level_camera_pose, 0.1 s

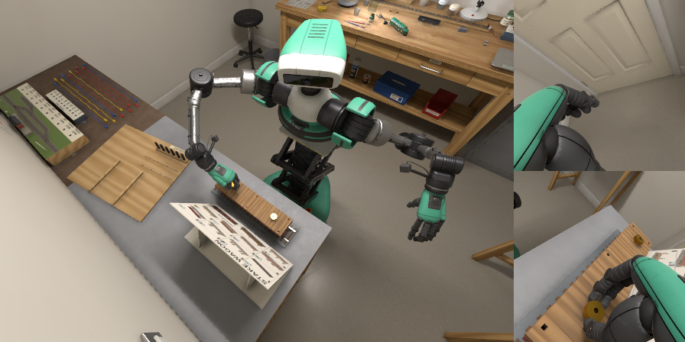R -160 888 516, 3 100 -1, 90 -4 -43, 19, tips 16 30 124, 23 63 125, 6 63 125, -10 43 56, -22 42 51. L 476 797 303, 0 100 1, 25 -1 97, 96, tips 15 12 123, 21 -106 124, 4 -106 125, -13 -107 122, -28 -104 102. Base. Camera 1826, -5 84 55, 100 5 0
R460722379503600499590496457019t500500500i500500500m500500500r500500500l500500500 L619699326500600501525499597096t500500500i500500500m500500500r500500500l500500500 B500500500

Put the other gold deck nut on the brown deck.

R460722379503600496559495419003t501512497i499494498m499494498r499500500l501500501
